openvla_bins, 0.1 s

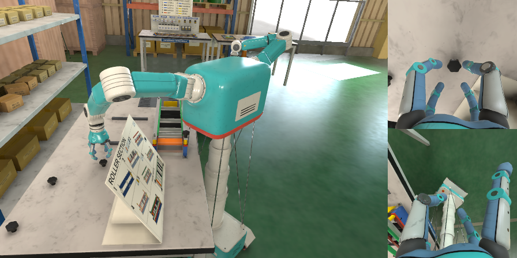R 256 -346 1689, -7 87 49, 63 42 -65, 32, tips 0 -23 123, 92 0 112, 0 23 123, -94 0 111. L -416 111 1106, -7 87 49, 35 -44 82, 53, tips 0 34 123, 34 0 123, 0 -33 123, -34 0 123. Base. Camera 1586, 6 -87 -49

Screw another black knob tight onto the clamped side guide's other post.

128 128 128 128 128 128 65 128 128 128 128 128 128 128 128 128 128 128 128 129 134 131 128 127 127 107 128 128 128 128 128 128 128 128 128 128 128 128 128 128 128
